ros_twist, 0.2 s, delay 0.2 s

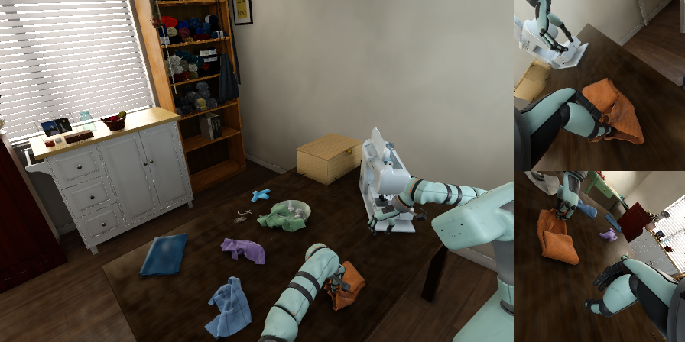R 549 -160 132, 0 -1 -100, 71 71 -1, 25, tips 13 21 104, 18 59 105, 4 58 105. L 513 101 64, -3 8 -100, -33 94 9, 0, tips 12 -28 105, 14 -41 105, 4 -40 105. Base. Camera 84 600 845, 77 -44 -47, -54 -84 -8

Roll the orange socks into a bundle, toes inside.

right_twist: {linear: {x: 0.000, y: 0.000, z: 0.000}, angular: {x: 0.00, y: 0.00, z: 0.00}}
right_gripper: {position: 0.025}
right_thumb: {thumb_x: 0.000, thumb_y: 0.000, thumb_z: 0.000}
right_index: {index_x: 0.000, index_y: 0.000, index_z: 0.000}
right_middle: {middle_x: 0.000, middle_y: 0.000, middle_z: 0.000}
left_twist: {linear: {x: 0.000, y: 0.000, z: 0.000}, angular: {x: 0.00, y: 0.00, z: 0.00}}
left_gripper: {position: 0.000}
left_thumb: {thumb_x: 0.000, thumb_y: 0.000, thumb_z: 0.000}
left_index: {index_x: 0.000, index_y: 0.000, index_z: 0.000}
left_middle: {middle_x: 0.000, middle_y: 0.000, middle_z: 0.000}
cmd_vel: {linear: {x: 0.000, y: 0.000}, angular: {z: 0.00}}
